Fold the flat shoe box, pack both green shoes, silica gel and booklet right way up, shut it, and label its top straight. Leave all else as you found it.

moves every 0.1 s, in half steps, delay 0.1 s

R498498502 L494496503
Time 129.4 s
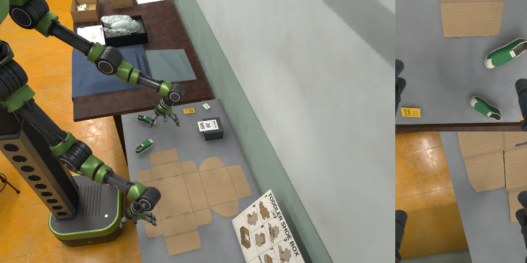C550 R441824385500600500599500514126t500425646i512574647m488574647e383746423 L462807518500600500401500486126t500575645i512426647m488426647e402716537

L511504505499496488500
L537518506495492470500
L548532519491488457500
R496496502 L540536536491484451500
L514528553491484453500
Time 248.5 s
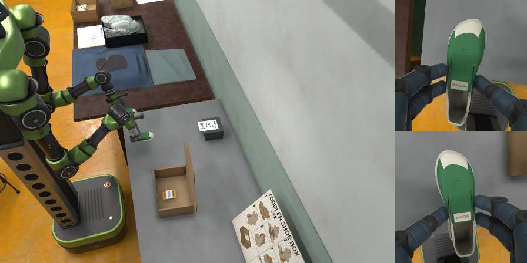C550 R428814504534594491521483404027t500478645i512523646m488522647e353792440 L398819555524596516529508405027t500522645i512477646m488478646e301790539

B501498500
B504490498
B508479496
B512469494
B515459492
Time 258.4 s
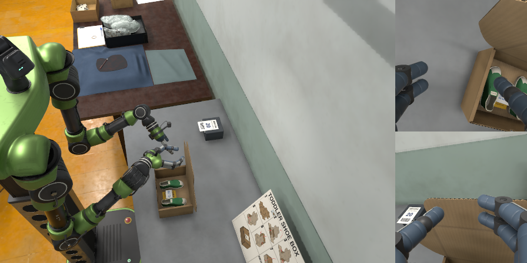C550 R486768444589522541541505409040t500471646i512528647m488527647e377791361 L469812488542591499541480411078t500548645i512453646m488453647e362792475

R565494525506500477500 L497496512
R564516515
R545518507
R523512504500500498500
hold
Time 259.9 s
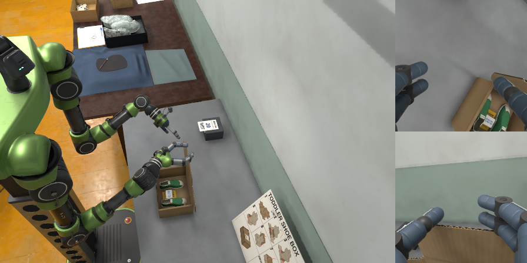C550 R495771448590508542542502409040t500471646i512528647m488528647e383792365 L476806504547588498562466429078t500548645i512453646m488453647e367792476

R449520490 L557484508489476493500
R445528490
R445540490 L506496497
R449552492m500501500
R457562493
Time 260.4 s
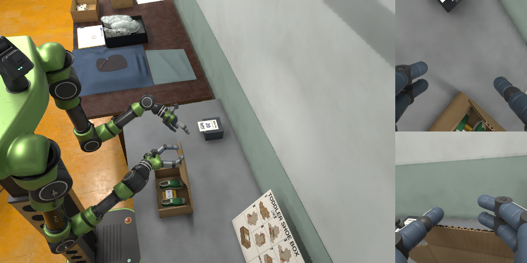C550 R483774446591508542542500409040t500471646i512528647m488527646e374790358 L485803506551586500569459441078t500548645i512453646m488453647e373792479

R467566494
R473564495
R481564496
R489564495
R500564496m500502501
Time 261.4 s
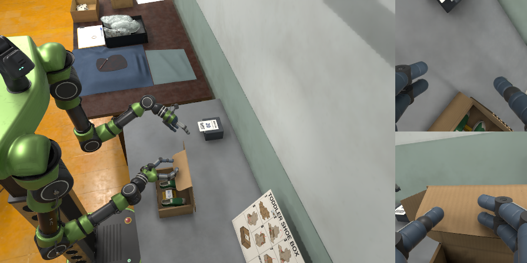C550 R478797445590508542542502409040t500471646i512528647m488527647e368788352 L486804506551586500569459441078t500548645i512453646m488453647e373792479

hold
Rm500504500
R496500496500500504500t500496500i500504500m500508500 L504500498500498500500
R482486482498500518500t500488500i500512500m500518500 L531504489494488499500
R466470465494500537500t500482500i500519500m500528499 L562508479486476500500
R462462444492502551500m500527498 L587512468480468500500
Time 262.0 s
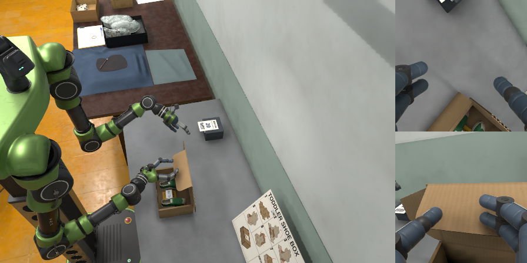C550 R478797444590511542542503409048t500467646i512531647m488532646e367787351 L487804505551586500571459443078t500548645i512453646m488453647e374792479

R468466427492504557500m500521498 L596514461478464500500
R488480407494508557500m500513498 L583510451482470498500
R506496393496510553500m500506499 L558506441490480497500
R523506383498512551500m500498500 L531502450
R531512378499512548500m500489502 L511498469
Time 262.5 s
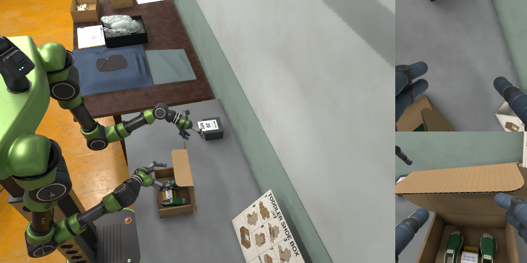C550 R472793431581543539538513408084t500452646i512547647m488559645e358785354 L504806498550587499581453464078t500548645i512453646m488453647e383791481

R535514375501512546500m500488502
R537516375501512546500
R541516381501516544500m500495501
R546516390503520542500
R556516405508528537500
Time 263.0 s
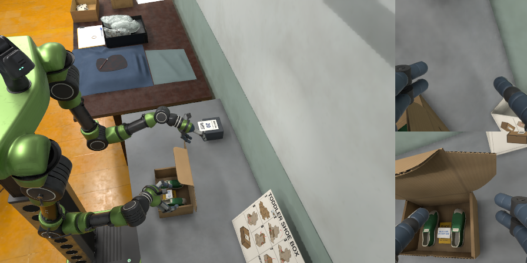C550 R480797402563571533522524405078t500452646i512547647m488548647e367789370 L506807493551586500581452466078t500548645i512453646m488453647e383791481

R564516423512536533500
R574514440515546529500
R580514455517552524500
R585514467519556522500
R588516474518558520500
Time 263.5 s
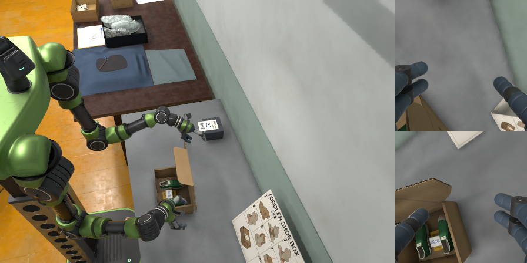C550 R492800387552582526493534406078t500452646i512547647m488547647e384792371 L506807493551586500581452466078t500548645i512453646m488453647e383791481

R592516492520558518500
R594516514522556516500
R595514540523552512500
R595514560523548510500
R573512575519536504500
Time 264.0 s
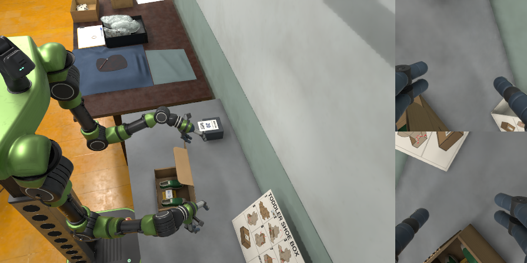C550 R513805385547587517447543427078t500452646i512547647m488547647e396792369 L506807493551586500581452466078t500548645i512453646m488453647e383791481

R543506582512524501500
R515502567
hold
hold
R498498502502500500500
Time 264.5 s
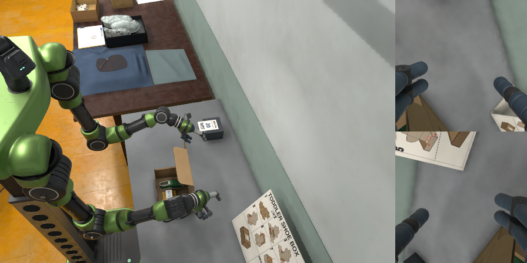C550 R523807398547586517435547441078t500452646i512547647m488547647e402791371 L506807493551586500581452466078t500548645i512453646m488453647e383791481

hold
hold
R497500510 L501498492
R494500521 L500498486
R486500520 L502498480
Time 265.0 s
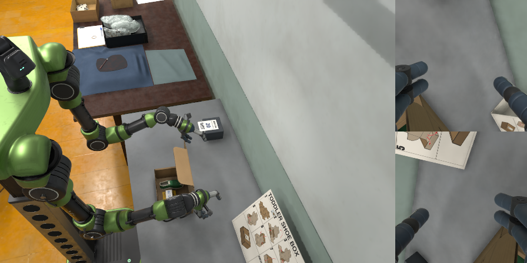C550 R523806399548586517435548441078t500452646i512547647m488547647e402791371 L506807493551586500581452466078t500548645i512453646m488453647e383791481

R479498512500502500500 L500498480
R466498504 L492498481
R458498501 L482498484
R452500501 L472500487
R450498503 L468500487
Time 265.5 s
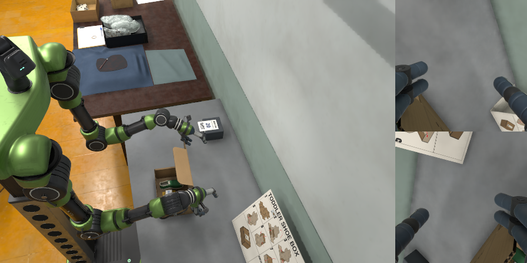C550 R519807402548586517434548442078t500452646i512547647m488547647e398792371 L506806489551586500581452466078t500548645i512453646m488453647e382792480

R449498510 L464500486
R446496518500500500500m500498500 L460498482498500500500m500501500
R445498528m500496500 L457500473
R446500536m500493500 L456498463m500504500
R452500539m500492500 L457500454m500505500
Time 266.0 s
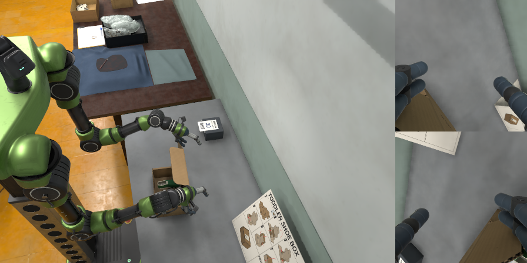C550 R508806404548586517435547441080t500452646i512547647m488552646e388792369 L499806486551586499581452465080t500548645i512453646m488450646e374792479

R460500543m500492500 L460502450m500505501
R470496541510496501500 L468502449m500505501
R478494541518492502500m500495501 L476500448498500500500
R484492534525488503500 L485496451492504499500
R487492530525488503500 L489492455484508498500
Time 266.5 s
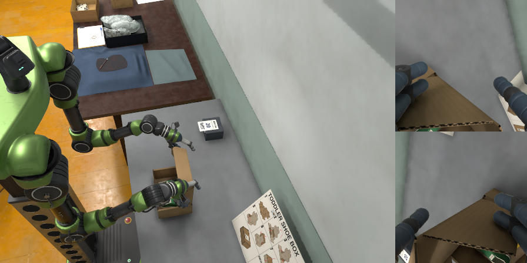C550 R500806412547586521436550442077t500452646i512547647m488545646e383792367 L491806476551586499581452466078t500548645i512453646m488454647e366792478

R490494519 L494490460477512494500
R493496511510496501500m500497500 L496492466475512495500
R496498504504498502500 L498494478m500502500
L499496488490504499500
hold
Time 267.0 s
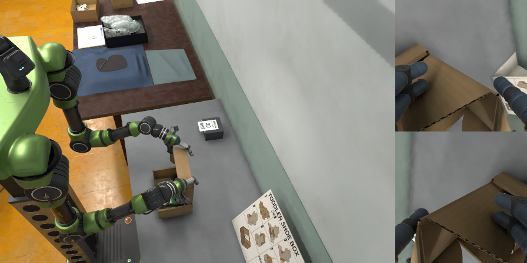C550 R498805417544584533438555444078t500452646i512547647m488546647e382792367 L490805468552584484577446467078t500548645i512453646m488453647e364792478

R498498500m500497500
hold
hold
R484506498504496496500t500499500 L482504498500498496500
R472514497507492489500m500498500 L467510496497498492500
R459522494508490485500 L455518493496498486500m500504500
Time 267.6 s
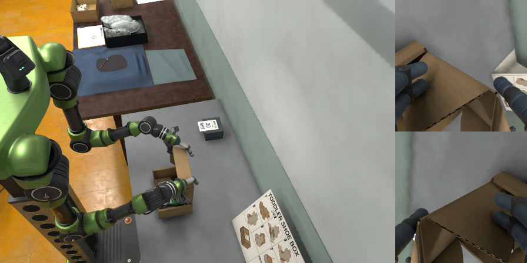C550 R498805417543583534439555444078t500452646i512547647m488546647e382792367 L490805467552583482577445467078t500548645i512453646m488452647e364792478

R457524493510492481500 L455520491498500480500
R459528492510494479500 L457526491499502476500
R463532492510496477500t500501500 L459530492499504474500m500502500
R465532494510498477500m500501500 L461534492499504476500
R465532492510498479500 L461534494499502476500m500499500
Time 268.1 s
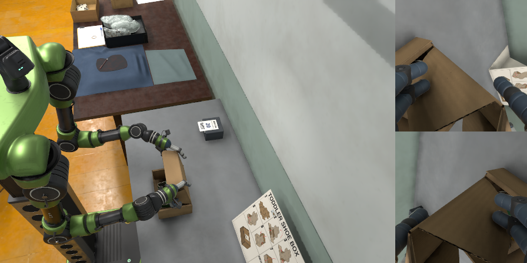C550 R490810415552574542450566444078t500451646i512547647m488545647e368789365 L481810465563575481568434467077t500548645i512453646m488455647e348789477

R465532490508498481500 L463534496500502478500
R466532488506500485500m500501500 L464536498500500482500
R466534488505500487500m500501500 L464534500500500486500m500499500
R468532485m500501500 L464532502m500499500
R470532483502500498500m500501500 L462532506m500499500
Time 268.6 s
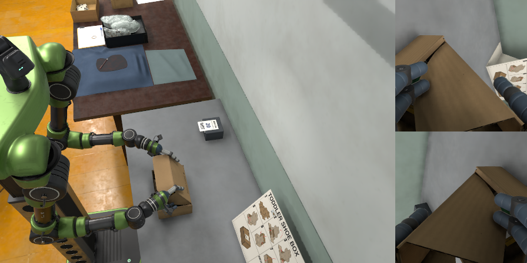C550 R483817413561565546460575447078t500451646i512547647m488546647e358786364 L474817465573565480557425466077t500548645i512453646m488455647e337786476

R474530481500500504500 L467530508498500502500m500499500
R482522486 L479520506m500499500
L490510503t500499500
hold
Rt500502500
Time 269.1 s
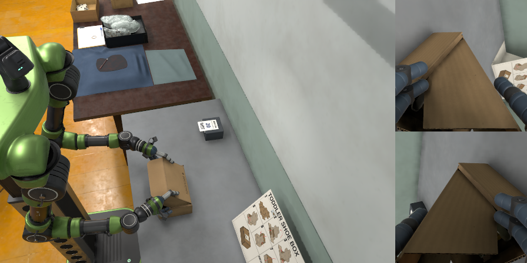C550 R478822410560565547460575447079t500451645i512547647m488547647e353784365 L467822466573565480557425466078t500549645i512453646m488453647e332784474

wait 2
L500500500
L498496502500502502500i500505500m500504500
R502500500498498502500 L496476515505504511500i500512500m500512500
R502498498496496504500 L491452531512508521500i500512500m500512500
R502498498495494507500 L484432538517512528500i500512500m500512500
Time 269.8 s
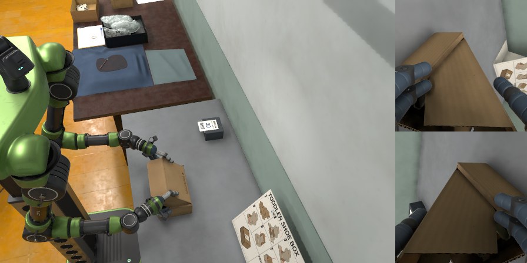C550 R478822410560565547460575447079t500451645i512547647m488547647e353784365 L467820467571567479559427464071t500548645i512460646m488460647e332784473

R502498498493494507500t500502500 L469420528520518534500t500498500i500501500m500501500
R502498498493492507500t500502500 L455410509522524536500t500487499i500506499m500506499
R500496496493492507500 L447410492522528536500t500495500i500505500m500505500
R500496496493492509500 L449418473520532532500t500489500i500505500m500505500
R500496496493494509500 L458434448519534526500t500491500i500501500m500501500
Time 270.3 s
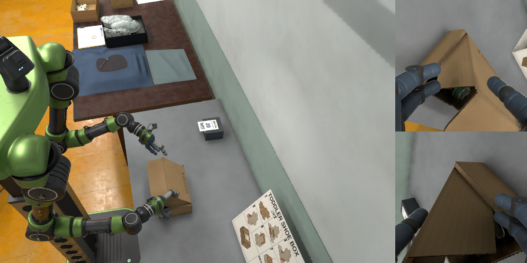C550 R478821410554570546459570441078t500452645i512547647m488547647e355785366 L459803470550585481566449445054t500540645i512469646m488469646e338785470

R500496498493494507500 L469452423516536518500t500485498i500509498m500509498
L479466402513536513500t500497500i500502500m500502500
L486476389511538509500t500498500i500502500m500502500
L489484384511538507500t500500501i500497501m500497501
L491490384508538503500i500498501
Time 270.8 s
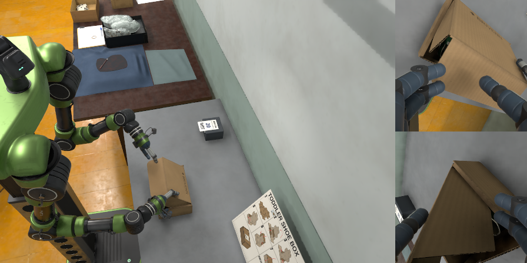C550 R478821409550574545458566438078t500452645i512547647m488547647e357786367 L453794452534592481554464424040t500530645i512474646m488474646e347789478

Rt500502501 L496498388508536501500
L500506389506534499500
L502514393506532497500
L504522405504528498500
L503540433502520498500
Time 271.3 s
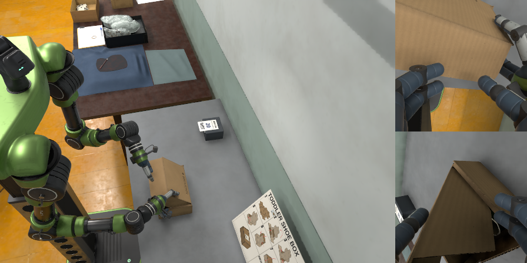C550 R478821409550574545459566438078t500452646i512547647m488547647e357786367 L453795429529593479533470411040t500529645i512472647m488472646e360791482

L500550462500512498500
Rt500502499 L498538484500506498500
R498500500
Rt500501499 L498506500
Rt500501500
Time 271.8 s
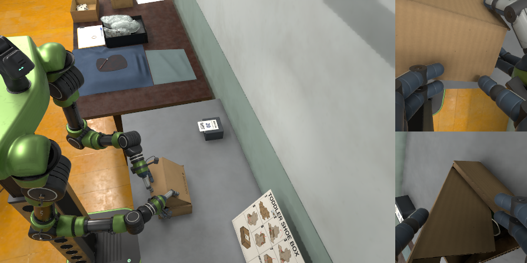C550 R478821409550574545459566438078t500452645i512547647m488547647e357786367 L453802422529593478526470408040t500529645i512472647m488472646e362792483

hold
hold
R498498500500500502500 L500508502500502498500
R496498498498502504500 L502520502500502496500
R492500497498500504500 L502540502501502490500
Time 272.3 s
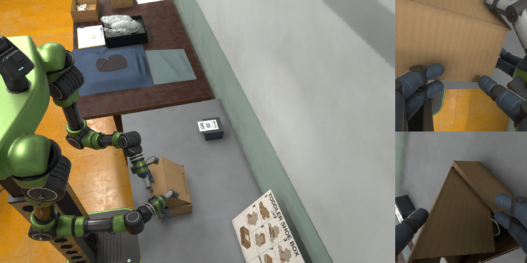C550 R478821409550574545458566438078t500452645i512547647m488547647e357786367 L453803422529593478526470408040t500529645i512472647m488472646e361791483

R490504497496498504500 L500554500503500488500
R488508497496496504500 L500558500502500486500
R485508496497498506500 L502556502502500486500
R485510496497498506500 L506550501503500488500
R487510495497498508500 L508548501503500488500
